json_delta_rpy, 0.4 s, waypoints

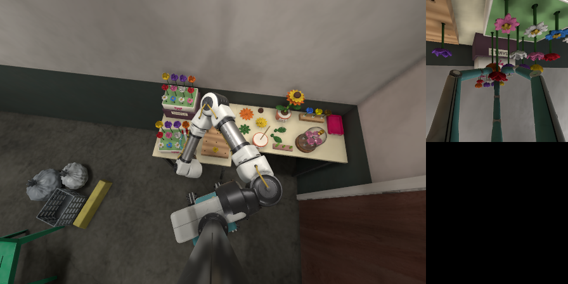R 507 -8 190, 93 -7 -36, 24 85 47, 27, tips 0 -19 199, 17 10 199, -18 10 199. Base. Camera 30 -21 1178, 34 -12 -93, -34 -94 0

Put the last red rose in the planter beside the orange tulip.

{"arm": {"position": {"x": 0.0, "y": 0.5, "z": -5.0}, "rotation": {"roll": -0.3, "pitch": 0.0, "yaw": 0.0}, "grip": 0.07, "thumb": {"thumb_x": 0.0, "thumb_y": 4.2, "thumb_z": -1.0}, "index": {"index_x": -4.7, "index_y": -2.1, "index_z": -1.4}, "middle": {"middle_x": 5.9, "middle_y": -4.2, "middle_z": -2.0}}, "base": {"forward": 0.0, "left": 0.1, "turn_left": 0.0}}
